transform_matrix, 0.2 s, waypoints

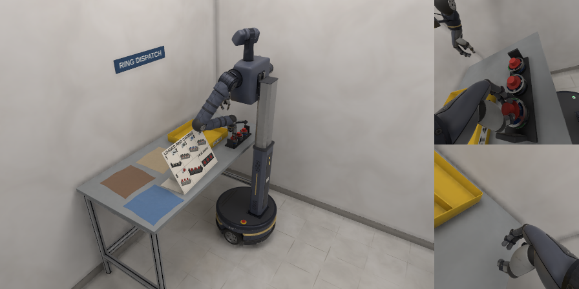R 401 -281 137, 0 0 -100, 100 9 0, 28, tips 15 25 124, 24 68 125, 7 68 125, -10 40 66, -22 39 59. L 133 17 78, 0 0 -100, -47 88 0, 20, tips 15 -29 124, 24 -62 125, 6 -65 125, -11 -43 55, -22 -42 50. Base. Camera -905 1826 1246, 47 -72 -51, -84 -55 0
right matrix: -0.086 0.996 0.000 0.401 0.996 0.086 0.000 -0.281 0.000 0.000 -1.000 0.137; gripper: 0.028; thumb: 0.015 0.025 0.124; index: 0.024 0.068 0.125; middle: 0.007 0.068 0.125; ring: -0.010 0.040 0.066; little: -0.022 0.039 0.059
left matrix: -0.883 -0.469 -0.004 0.133 -0.469 0.883 -0.004 0.017 0.005 -0.002 -1.000 0.078; gripper: 0.020; thumb: 0.015 -0.029 0.124; index: 0.024 -0.062 0.125; middle: 0.006 -0.065 0.125; ring: -0.011 -0.043 0.055; little: -0.022 -0.042 0.050
base: 0.000 0.000 0.000

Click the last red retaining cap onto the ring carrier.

right ring: -0.010 0.040 0.065; little: -0.022 0.039 0.060
left matrix: -0.883 -0.470 0.004 0.134 -0.470 0.883 0.001 0.018 -0.004 -0.001 -1.000 0.071; gripper: 0.006; thumb: 0.016 -0.043 0.120; index: 0.023 -0.056 0.123; middle: 0.006 -0.058 0.122; ring: -0.011 -0.044 0.055
base: 0.000 0.000 -0.001
